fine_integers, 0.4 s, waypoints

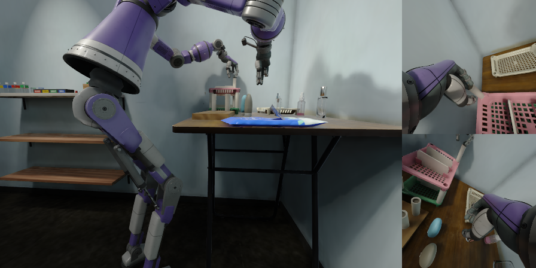R 517 -232 917, 0 0 -100, 87 50 0, 24, tips 15 27 124, 24 66 125, 7 66 125, -10 40 66. L 696 104 998, 2 -4 -100, -95 30 -4, 26, tips 15 -26 124, 23 -68 126, 6 -67 125, -10 -40 66. Base. Camera -280 -763 806, 62 77 -16, 78 -63 0
51661,-23192,91696,-15710,-27204,33,2400,1471,2716,12399,2403,6649,12546,667,6582,12535,-991,4001,6559,69626,10393,99841,18525,-25309,741,2641,1458,-2595,12418,2336,-6762,12621,612,-6710,12546,-978,-4029,6564,0,0,0

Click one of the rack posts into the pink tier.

51699,-23192,91746,-15713,-27204,33,2423,1469,2678,12393,2407,6655,12544,664,6589,12533,-993,4000,6569,69697,10348,101200,18484,-25244,514,2697,1466,-2604,12419,2413,-6711,12540,685,-6800,12527,-977,-4029,6574,-5,-2,-1
